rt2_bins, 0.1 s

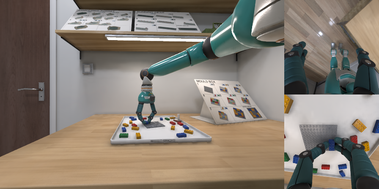R 481 -429 29, 0 2 -100, 43 90 1, 12, tips 0 -15 146, 12 15 147, -12 14 147. L 470 156 219, 0 0 -100, 0 -100 0, 126, tips 0 75 145, 12 -74 147, -12 -74 147. Base. Head -46 0. Camera 158 -65 160, 70 -72 0, -72 -70 0

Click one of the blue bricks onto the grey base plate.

0 128 128 128 128 128 128 255 128 128 128 128 128 128 128 128 128 128 128 128 128 128 128 0 128 128 128 128 128 128 128 128 128 128 128 128 128 128
